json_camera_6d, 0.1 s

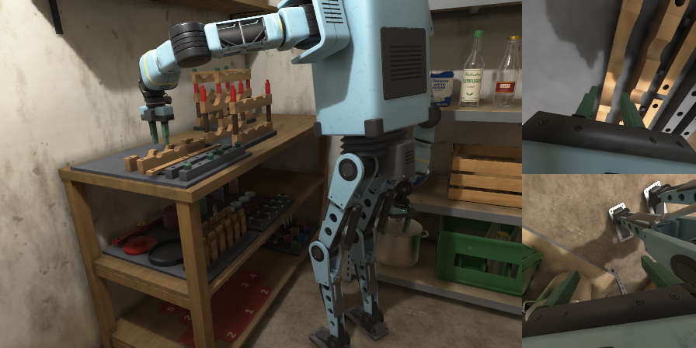R 591 253 1491, -10 96 28, -94 1 -35, 110. L -356 -118 1194, 4 95 32, 88 11 -45, 41. Base. Camera 1172, -4 -95 -32
{"right": {"position": [0.591, 0.253, 1.491], "rotation": [0.340, 0.295, -0.893, -0.935, 0.010, -0.353], "gripper": 0.110}, "left": {"position": [-0.356, -0.118, 1.194], "rotation": [0.464, -0.299, 0.834, 0.885, 0.112, -0.452], "gripper": 0.041}, "base": [0.000, 0.000, 0.000]}

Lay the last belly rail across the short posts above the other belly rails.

{"right": {"position": [0.591, 0.253, 1.491], "rotation": [0.340, 0.295, -0.893, -0.935, 0.010, -0.353], "gripper": 0.110}, "left": {"position": [-0.356, -0.118, 1.196], "rotation": [0.464, -0.299, 0.834, 0.885, 0.112, -0.452], "gripper": 0.041}, "base": [0.000, 0.000, 0.000]}
